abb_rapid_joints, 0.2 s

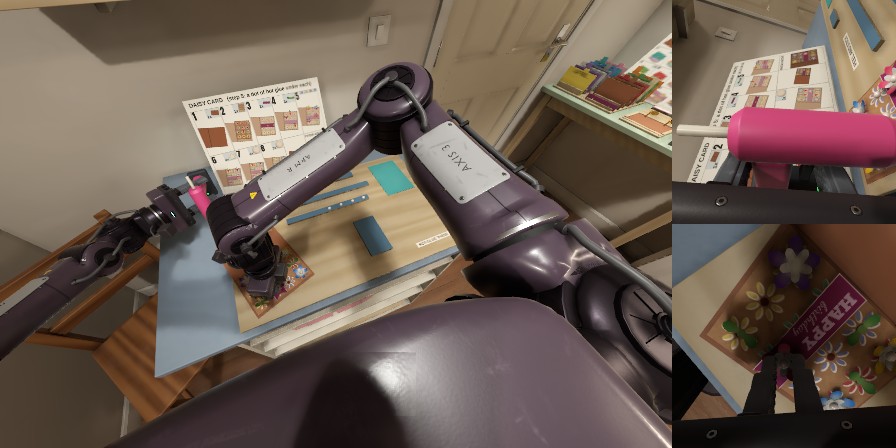R joints 98 3 -114 102 -65 3 124, 367 41 33, 0 0 -100, 90 -44 0, 14. L joints 57 52 -79 78 1 34 -14, 659 136 143, 51 -85 -11, -21 0 -98, 48. Torso joints 699. Base. Head -23 55. Camera 123 -25 599, 53 -22 -82, -38 -92 0
T_ROB_R: MoveAbsJ [98.1,3.1,-113.7,102.3,-65.5,2.8,124.1], vmax, fine, tool0;
T_ROB_R: g_MoveTo 13.7;
T_ROB_L: MoveAbsJ [56.8,52.1,-79.4,78.3,1.3,33.8,-13.8], vmax, fine, tool0;
T_ROB_L: g_MoveTo 47.6;
Set_torso [699.5];
Set_base [0.0,0.0,0.0];
Set_head [-22.6,55.0];

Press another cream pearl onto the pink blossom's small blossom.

T_ROB_R: MoveAbsJ [98.8,3.5,-113.0,102.9,-66.2,3.5,124.3], vmax, fine, tool0;
T_ROB_L: MoveAbsJ [56.8,52.1,-79.4,78.4,1.3,33.8,-13.8], vmax, fine, tool0;
T_ROB_L: g_MoveTo 47.0;
Set_base [0.0,-0.1,0.0];
